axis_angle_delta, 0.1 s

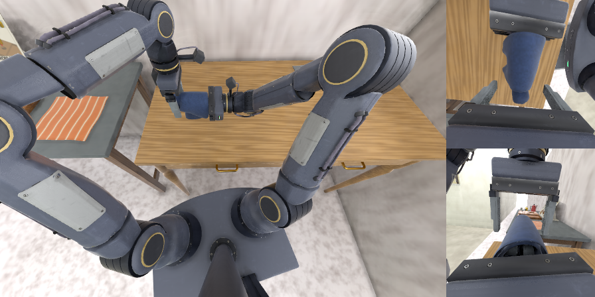R 435 2 962, 20 98 2, 97 -20 16, 7. L 441 27 974, 0 0 -100, -98 20 0, 99. Base. Camera 35 -18 1344, 46 -12 -88, -26 -97 0

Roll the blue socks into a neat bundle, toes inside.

right rotation: -0.32 -0.95 -0.07 0.2; gripper: 0.0
left position: 0.0 0.0 -1.9; rotation: 0.91 -0.32 -0.27 0.3; gripper: 8.2
base: 0.0 0.0 0.0
